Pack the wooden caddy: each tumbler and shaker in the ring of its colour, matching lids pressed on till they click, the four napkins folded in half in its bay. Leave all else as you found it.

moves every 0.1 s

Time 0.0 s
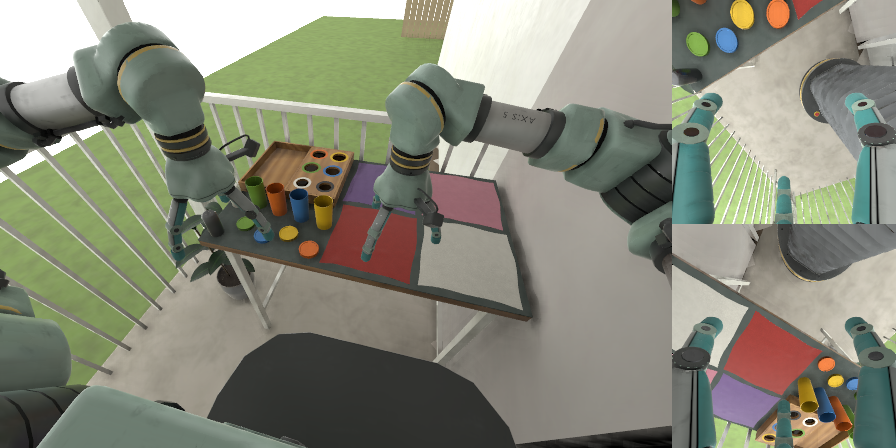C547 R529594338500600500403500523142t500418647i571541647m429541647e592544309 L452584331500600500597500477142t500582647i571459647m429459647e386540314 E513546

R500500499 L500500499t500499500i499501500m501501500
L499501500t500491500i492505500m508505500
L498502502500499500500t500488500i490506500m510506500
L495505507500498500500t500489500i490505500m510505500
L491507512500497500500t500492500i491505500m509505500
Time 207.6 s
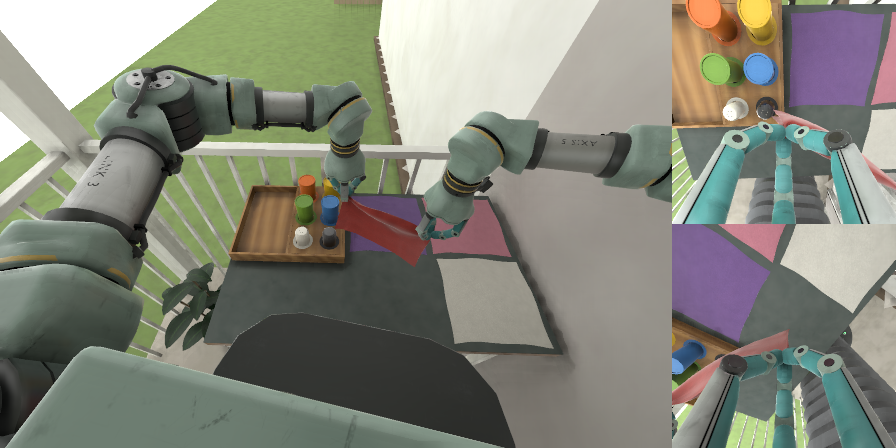C552 R553616334497600503490502401000t500492644i507501643m492505645e611543291 L507615368504599514591491540000t500510644i507498643m495497644e438546339 E512552

R477494505501517502500 L497494532506516501500
R476495505501517502500 L497495531506517501500
R475496506500517502500 L498495531506517502500
R474496507500516502500 L498496531507517502500
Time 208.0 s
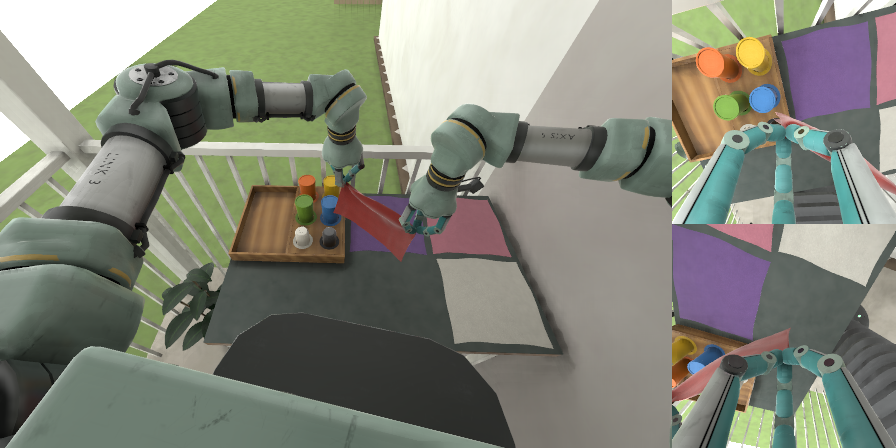C552 R545614336495600504469502405000t500493644i507501643m492505645e606544295 L506614379505598519598491520000t500510644i507498643m495497644e440545339 E512552

R473497508500517502500 L498496530507516502500
R472496509501517502500 L498497529507516502500
R471496509501517502500 L499496528507516503500
R471497510500516502500 L500497527507516503500
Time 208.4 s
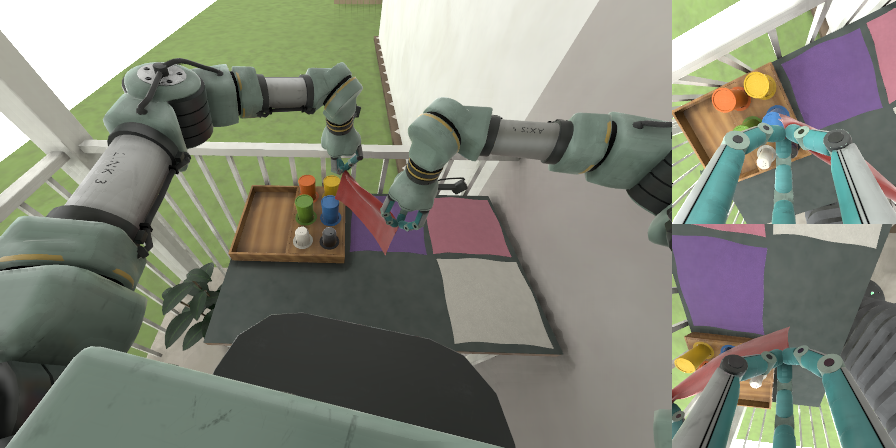C552 R536613339494600506453502412000t500492644i507501643m492505645e599545300 L506613389507597525600492502000t500510644i506497643m495497644e442545339 E512552

R471497510500516502500 L500497526507516503500
R470498511500516502500 L499498526507516503500
R469498512501517502500 L499498525507516503500
R468498513500517502500 L499498524508515504500
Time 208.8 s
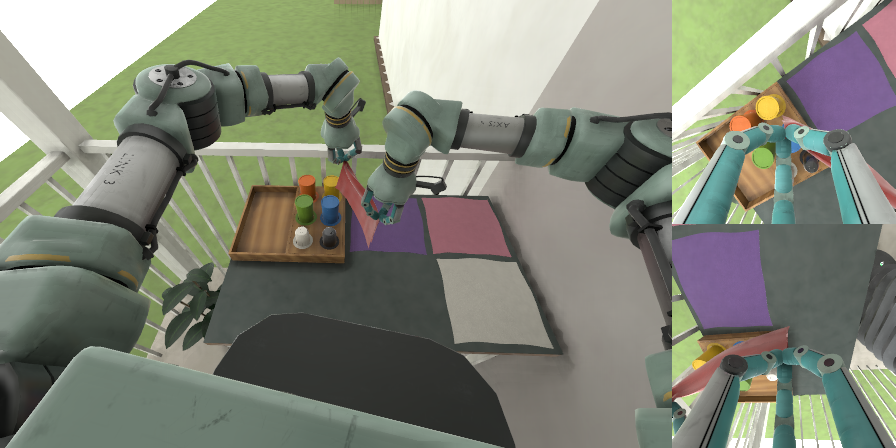C552 R526612344493600507437501423000t500492644i507501643m493505645e591547305 L506612398509595531598496483000t500510644i506497643m495497644e445545339 E512552

R468498513500517502500 L500498523508515504500
R468498514500516503500 L500498523508515504500
R468498515501516503500 L499498522508515505500
R468498516501516503500 L499499520508515505500
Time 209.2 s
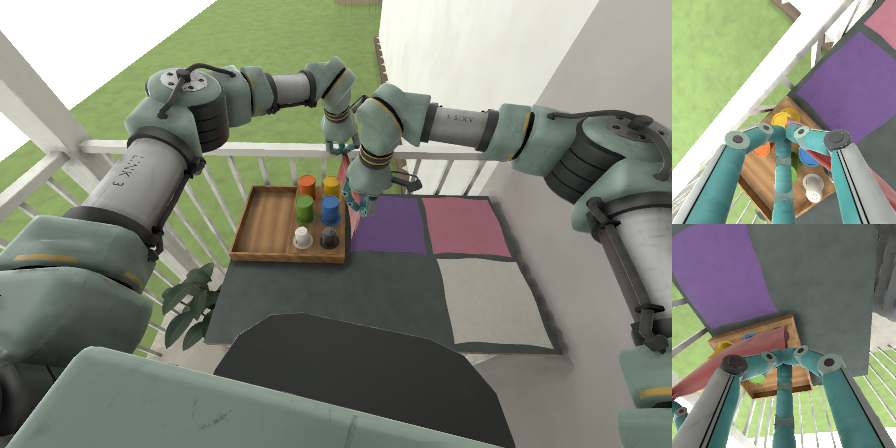C552 R514611350492599508421498439000t500492645i507501643m493505645e580548309 L507611408511592539593505463000t500510644i506497643m495497644e448546339 E512552

R469499515500515502500 L499499518508514505500
R472499514500513502500 L499500516507512504500
R477500511500511502500 L499499513506510504500
R484500508500508502500 L500500508504507503500
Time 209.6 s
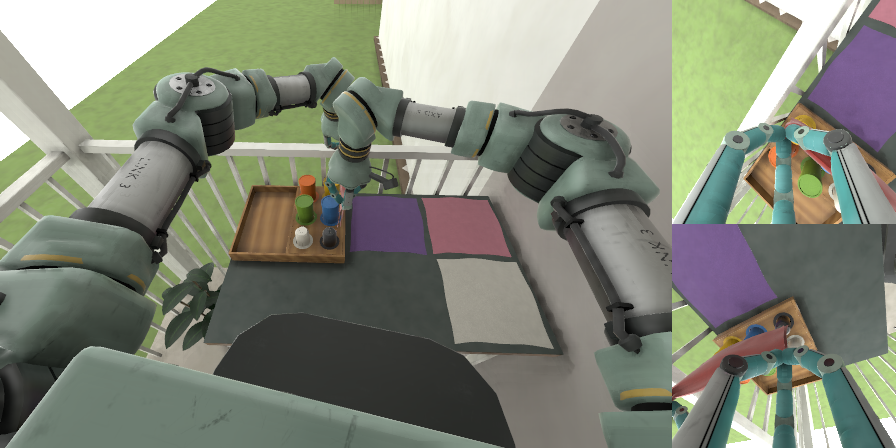C552 R505611355491599509413497451000t500492645i507501643m493505645e570550312 L507611414512589543587512452000t500510644i506497643m495497644e450548339 E512552

R490500505 L500499504503505502500
hold
R498500500501501500500 L500499500
hold
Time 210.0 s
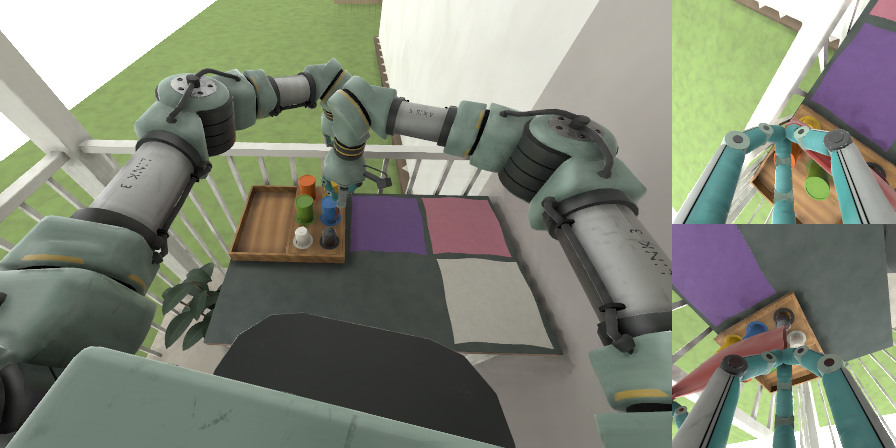C552 R503611357490599510411496454000t500492645i507501643m493505645e567550313 L507611415513588545584514448000t500510644i506497643m495497644e450548339 E512552

hold
hold
hold
hold
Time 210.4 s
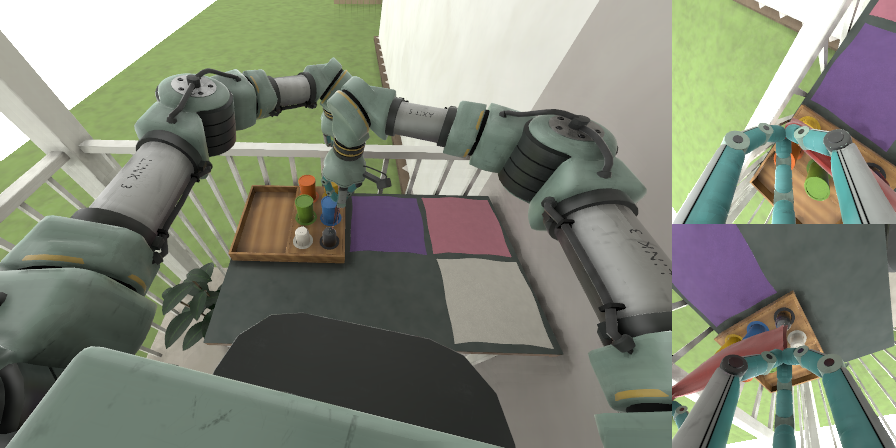C552 R503611357490599510411496455000t500492645i507501643m493505645e567550313 L507611415513588545584514448000t500510644i506497643m495497644e450548339 E512552

R501500498
hold
L500499498
hold
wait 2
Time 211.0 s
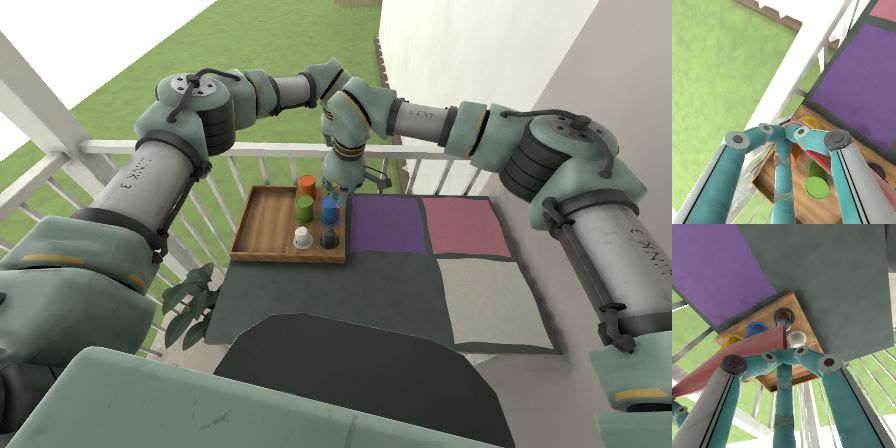C552 R503611357490599510411496454000t500492645i507501643m493505645e568550313 L507611415513588545584514448000t500510644i506497643m495497644e450548339 E512552

hold
B500501500
B498508500
B496520500
B494532499
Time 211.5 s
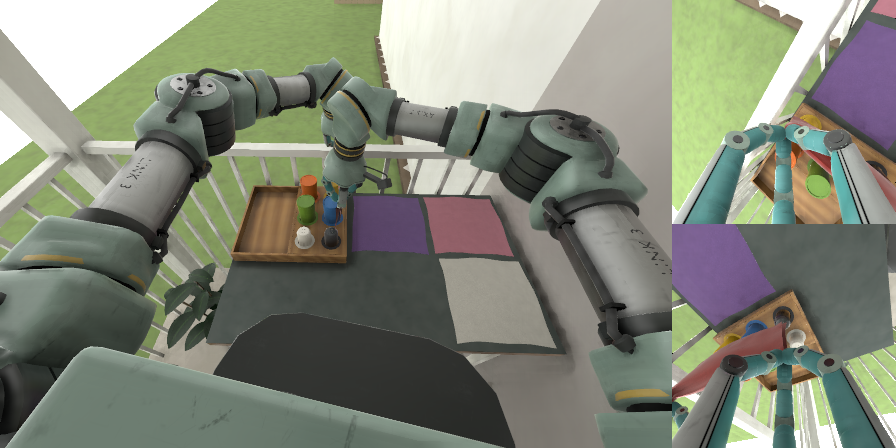C552 R501611357490599510411495455000t500492645i507501643m493505645e564550313 L505611415512588545584515448000t500510644i506497643m495497644e447548339 E511552

B492543499
R495500499 B490551499
B490555498
B490555498
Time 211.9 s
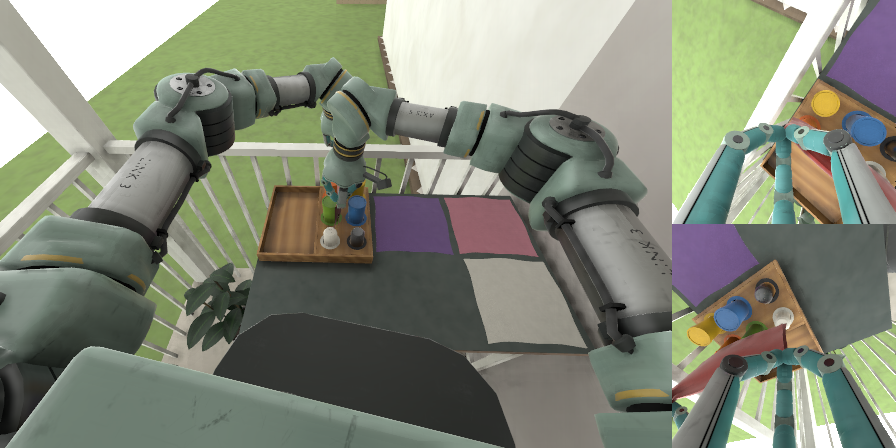C551 R504608353490599510412496452000t500492645i507501643m493505645e567548310 L507608411511588545586514451000t500510644i506497643m495497644e449545333 E512552

B490552498
B491545499
L502500498500500500500 B493536499
B495525500
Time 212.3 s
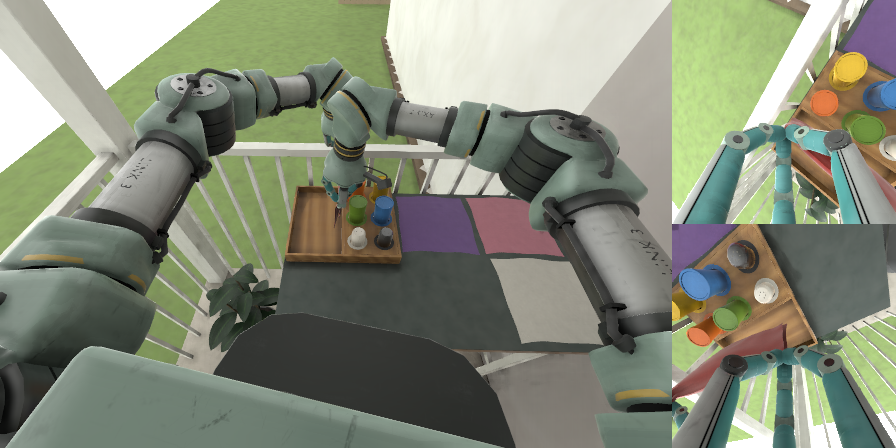C552 R501609356490599510412496453000t500492645i507501643m493505645e565549314 L503609415512588545586514450000t500510644i506497643m495497644e448546337 E512552

B498512500
hold
hold
hold
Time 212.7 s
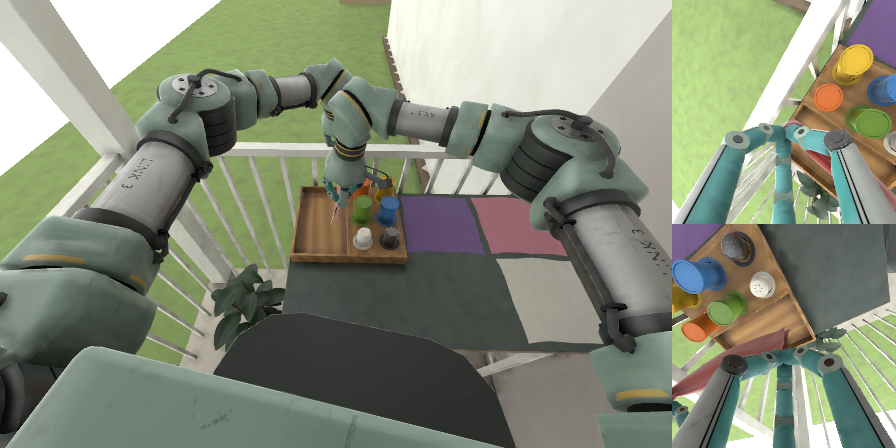C553 R503612354490599510412496452000t500492645i507501643m493505645e569551311 L505612412512588545586514450000t500510644i506497643m495497644e451549334 E512552

hold
hold
hold
hold
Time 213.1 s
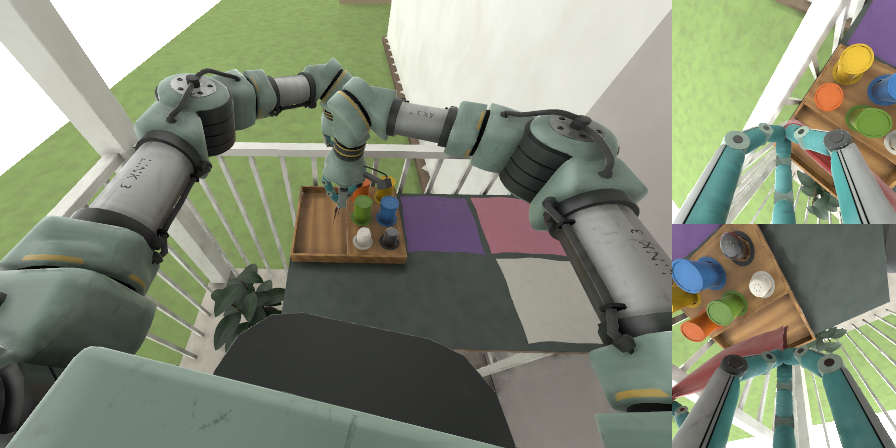C553 R502612354490599510412496452000t500492645i507501643m493505645e568551311 L504612412512588545586514451000t500510644i506497643m495497644e450549334 E512552

hold
hold
hold
hold
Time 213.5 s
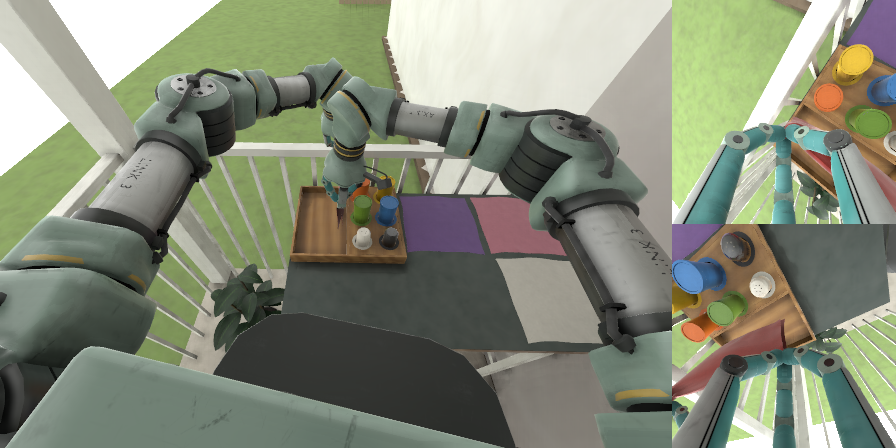C553 R502612354490599510412496452000t500492645i507501643m493505645e568551311 L504612412512588545586514451000t500510644i506497643m495497644e450549334 E512552

hold
hold
hold
hold
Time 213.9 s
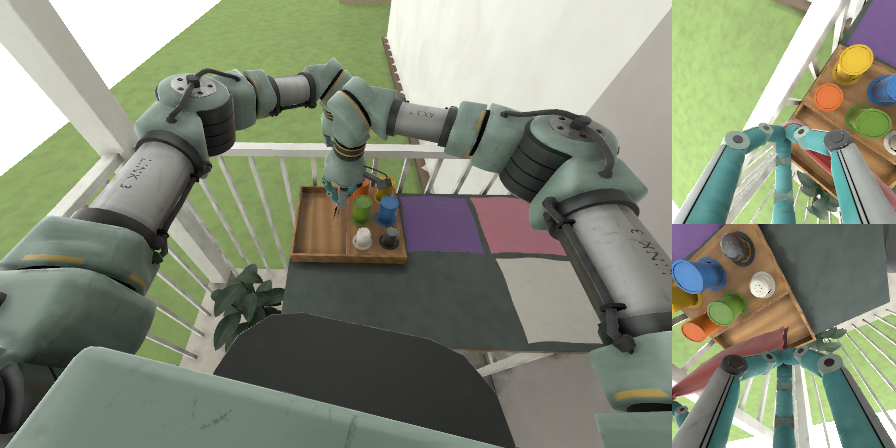C553 R502612354490599510412496452000t500492645i507501643m493505645e568551311 L504612412512588545586514450000t500510644i506497643m495497644e450549334 E512552

hold
hold
hold
hold
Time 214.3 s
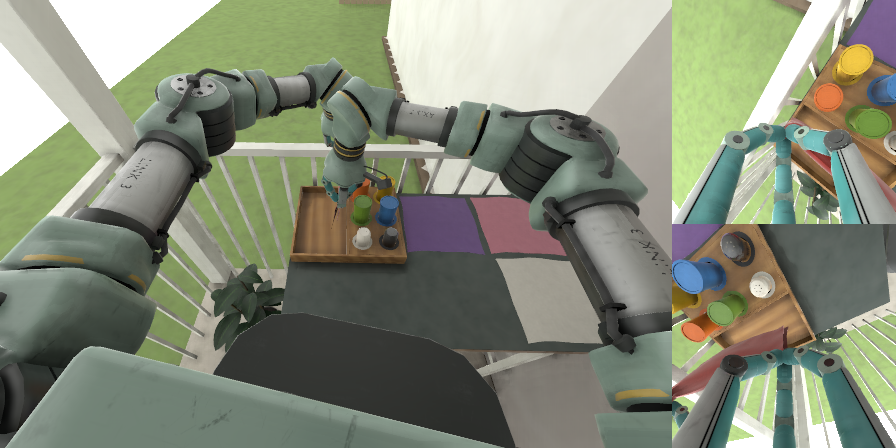C553 R502612354490599510412496452000t500492645i507501643m493505645e568551311 L504612412512588545586514450000t500510644i506497643m495497644e450549334 E512552

hold
hold
hold
hold
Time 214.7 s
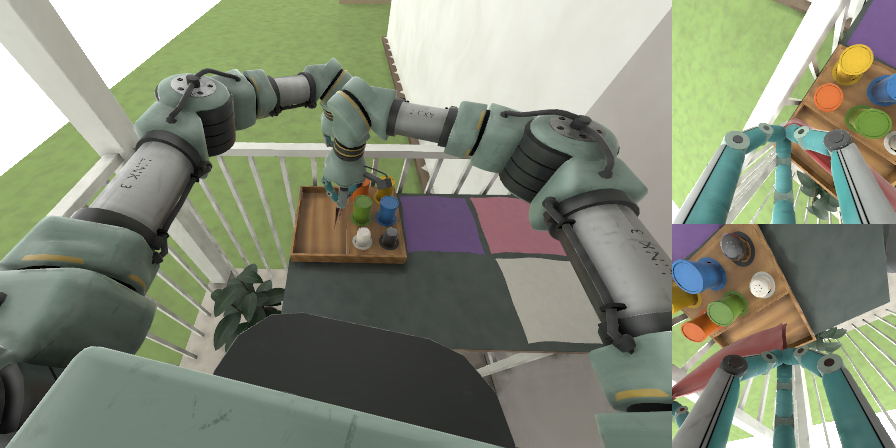C553 R502612354490599510412496452000t500492645i507501643m493505645e568551311 L504612412512588545586514450000t500510644i506497643m495497644e450549334 E512552

hold
hold
hold
hold
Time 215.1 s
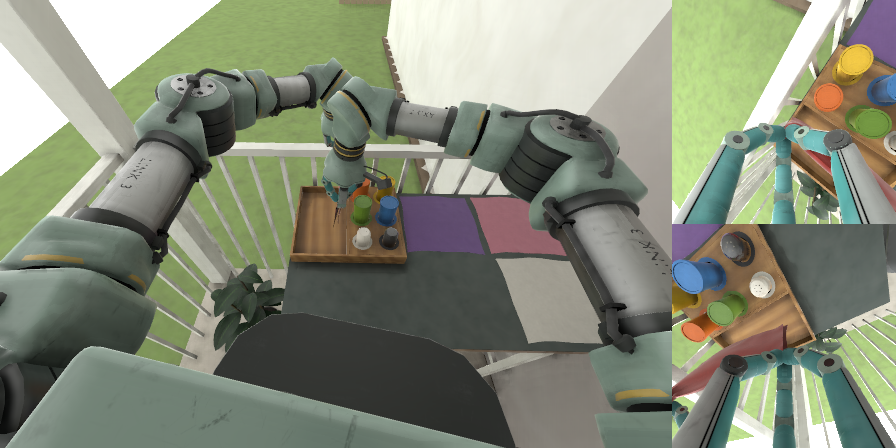C553 R502612354490599510412496452000t500492645i507501643m493505645e568551311 L504612412512588545586514450000t500510644i506497643m495497644e450549334 E512552

hold
hold
hold
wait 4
R501501499 L500501498
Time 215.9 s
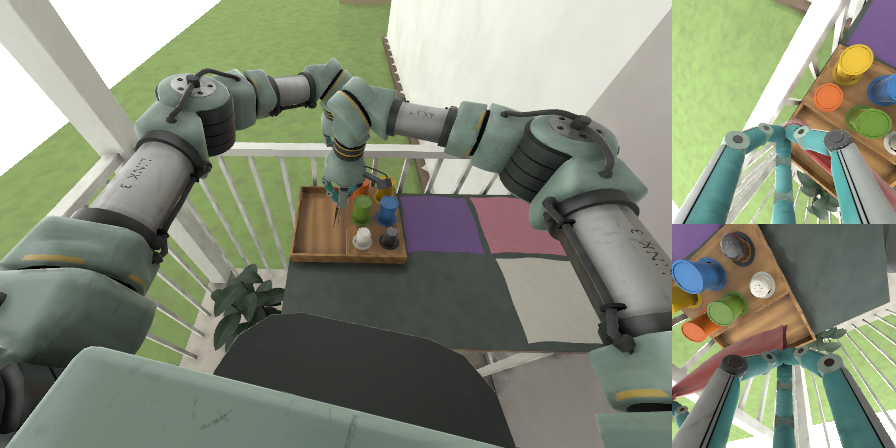C553 R502612354490599510412496452000t500492645i507501643m493505645e568551311 L504612412512588545586514450000t500510644i506497643m495497644e450549334 E512552

R502502499 L501502498
R503505499 L502505499
R505508499 L504508499
R506512499 L506511499
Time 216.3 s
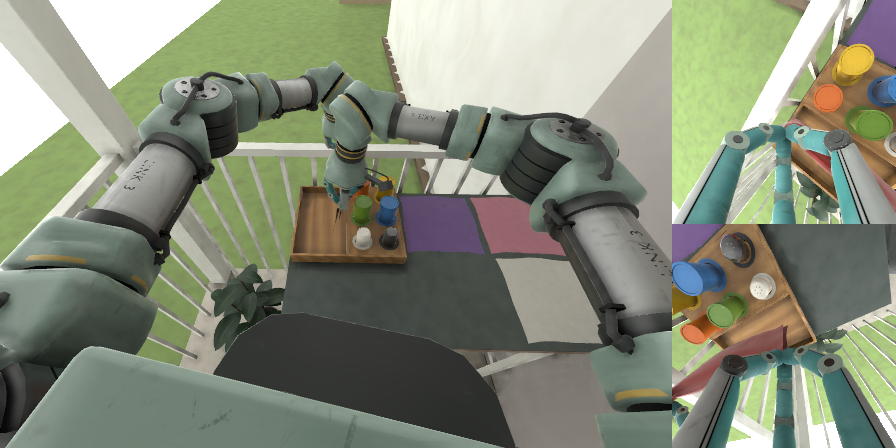C553 R503614354490599510412496452000t500492645i507501643m493505645e569552311 L505614412512588545586514451000t500510644i506497643m495497644e451550334 E512552

R508514499 L507514498
R508516499 L507516498
R508517499 L507517498
R506518499 L507518498
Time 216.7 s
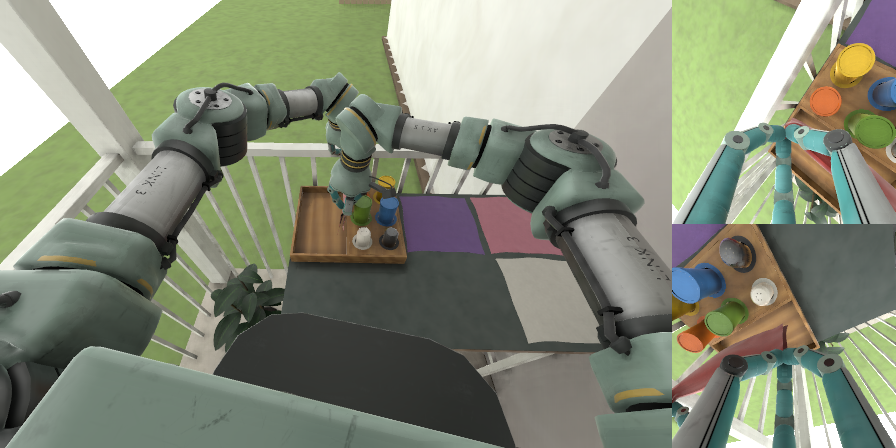C553 R506619354490599510412496452000t500492645i507501643m493505645e571556311 L507618412512588545586514450000t500510644i506497643m495497644e454553334 E512552

R506518499 L506519498
R506518499 L504518499
R505519499 L504518499
R503519499 L503519498
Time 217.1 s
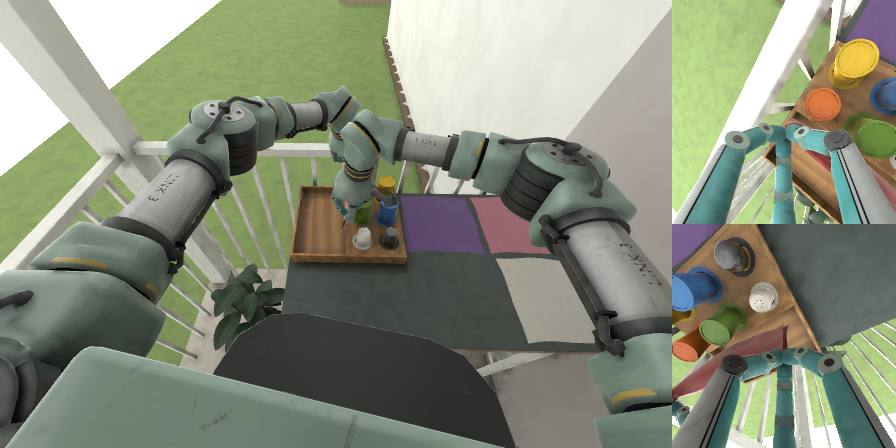C553 R507625354490599510412496452000t500492645i507501643m493505645e572560310 L509625412512588545586514450000t500510644i506497643m495497644e457558334 E512552

R502519499 L502519498
R502520499 L501520498
R501520499 L500519499
R500520499 L500519499
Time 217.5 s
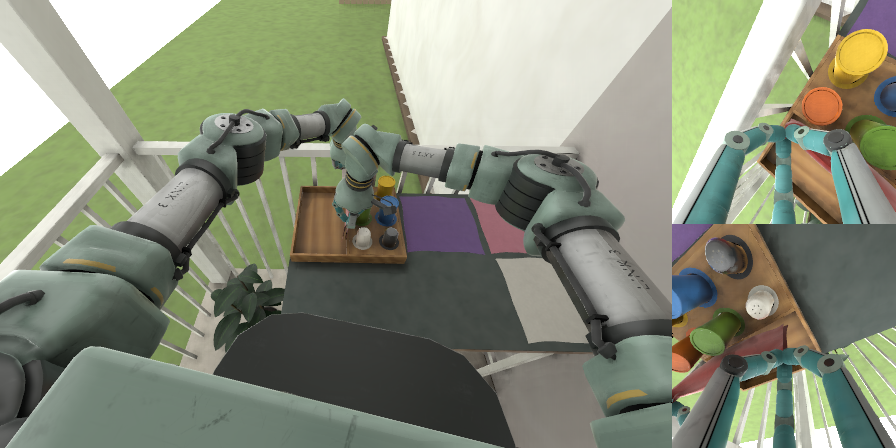C553 R508633354490599510412496452000t500492645i507501643m493505645e572564310 L510633412512588545586514450000t500510644i506497643m495497644e459562333 E512552

R499519499 L499519499
R495517499 L495517498
R491516499 L491516498
R486514499 L486513499
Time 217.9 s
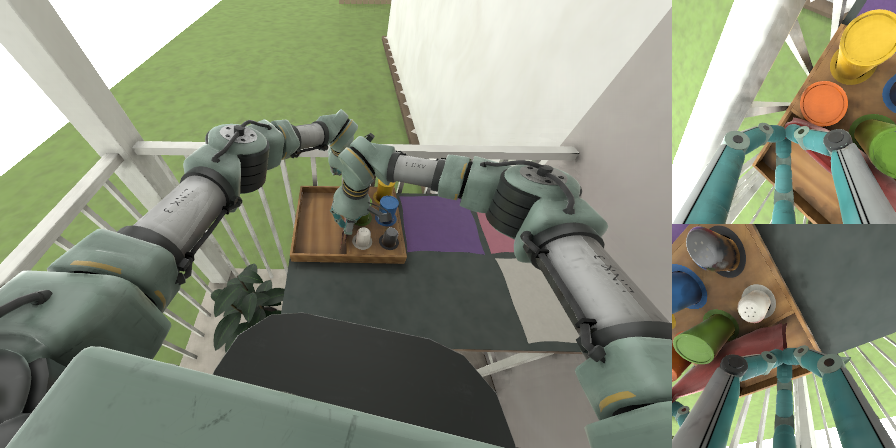C553 R507638354490599510412496452000t500492645i507501643m493505645e570568309 L508638412512588545586514450000t500510644i506497643m495497644e459567332 E512552

R484512499 L484512499
R484512499 L484512499
R485513499 L484513499
R486513499 L485513499
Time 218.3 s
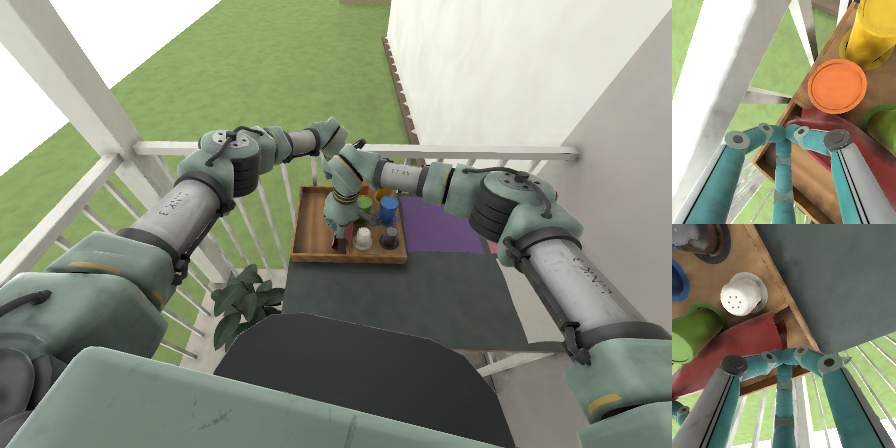C553 R501643354490599510412496452000t500492645i507501643m493505645e564571310 L502643412512588545586514451000t500510644i506497643m495497644e455569332 E512552

R487513499 L487512499
R488511499 L489511498
R491510499 L490510498500499500500
R493507499 L493507498
